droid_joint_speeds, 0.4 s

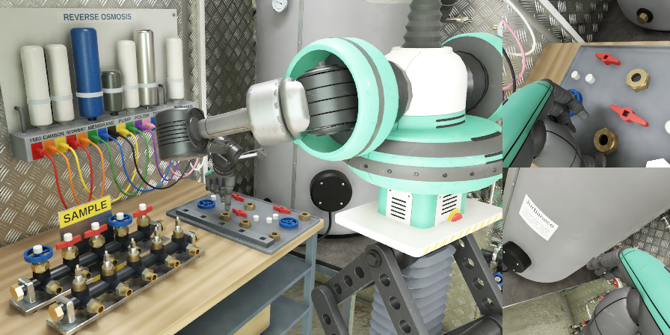R joints 66 118 -15 137 106 -94 58, 264 -355 486, -1 0 -100, 88 -48 -1, 96, tips 15 -12 123, 21 106 124, 4 106 125, -13 107 122, -28 104 102. L joints 73 33 -97 84 46 -43 50, 561 71 57, 0 1 -100, -93 36 0, 29, tips 15 -16 124, 15 -77 126, 6 -43 74, -10 -40 66, -21 -39 59. Torso joints 335. Base. Camera -505 753 597, 77 -56 -32, -58 -81 1

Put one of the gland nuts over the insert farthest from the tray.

[0.00, 0.00, 0.00, 0.00, 0.00, 0.00, 0.00, 0.00, 0.000, 0.000, 0.000, 0.000, 0.000, 0.000, 0.000, 0.000, 0.000, 0.000, 0.000, 0.000, 0.000, 0.000, 0.000, -0.04, -0.03, 0.00, -0.04, -0.06, 0.01, 0.05, 0.69, 0.000, 0.000, 0.000, 0.000, 0.000, 0.000, 0.000, 0.000, 0.000, 0.000, 0.000, 0.000, 0.000, 0.000, 0.000, 0.000, 0.000, 0.000, 0.000]
